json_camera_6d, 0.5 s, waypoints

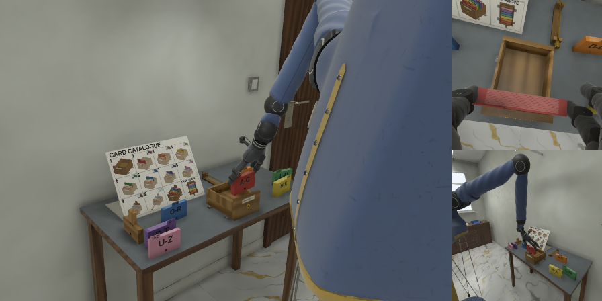R 76 98 1520, -31 68 67, 67 -34 66, 129, tips 0 -77 178, 15 84 178, -15 64 183. Base. Camera 788, 5 -94 -33
{"arm": {"position": [0.076, 0.098, 1.520], "rotation": [-0.671, -0.653, 0.350, 0.673, -0.340, 0.657], "gripper": 0.129, "thumb": [0.000, -0.077, 0.178], "index": [0.015, 0.084, 0.178], "middle": [-0.015, 0.064, 0.183]}, "base": [0.000, 0.000, 0.000]}

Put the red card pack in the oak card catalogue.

{"arm": {"position": [0.074, 0.126, 1.528], "rotation": [-0.687, -0.642, 0.341, 0.678, -0.397, 0.618], "gripper": 0.114, "thumb": [0.000, -0.067, 0.180], "index": [0.015, 0.084, 0.178], "middle": [-0.015, 0.049, 0.184]}, "base": [0.000, 0.000, 0.000]}
